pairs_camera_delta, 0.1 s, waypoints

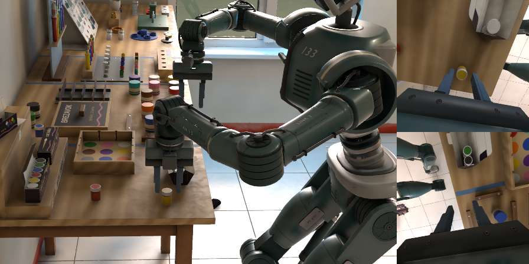R -20 -83 1830, -3 97 26, -100 -1 -9, 44. L -73 133 1529, -5 87 49, 100 1 9, 40. Base. Camera 780, 4 -92 -40

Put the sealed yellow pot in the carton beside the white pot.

R: position x=+0 y=+0 z=+0 | L: position x=+0 y=+4 z=+3 rotation rx=+0.1 ry=+0.0 rz=+0.0 grip=-17 | base forward=+0 left=+0 turn_left=+0.0
